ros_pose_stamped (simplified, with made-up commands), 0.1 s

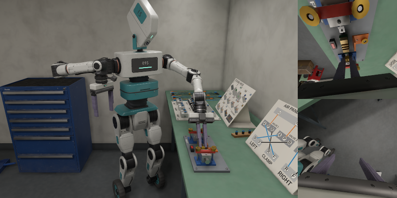R 345 -369 209, 0 0 -100, 44 -90 0, 100. L 725 20 72, 50 -30 -81, 50 86 -1, 15. Base. Camera 1406 -656 602, -84 45 -29, 48 88 -2
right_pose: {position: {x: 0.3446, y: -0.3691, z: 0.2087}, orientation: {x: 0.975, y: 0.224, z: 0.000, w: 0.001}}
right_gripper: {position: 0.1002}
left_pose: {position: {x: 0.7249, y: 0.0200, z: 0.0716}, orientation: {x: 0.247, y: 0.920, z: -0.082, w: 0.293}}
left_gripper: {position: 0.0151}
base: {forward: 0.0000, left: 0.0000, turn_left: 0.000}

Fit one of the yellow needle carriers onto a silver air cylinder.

right_pose: {position: {x: 0.3447, y: -0.3690, z: 0.2087}, orientation: {x: 0.975, y: 0.224, z: -0.001, w: 0.001}}
left_pose: {position: {x: 0.7247, y: 0.0203, z: 0.0698}, orientation: {x: 0.247, y: 0.920, z: -0.082, w: 0.292}}
left_gripper: {position: 0.0066}
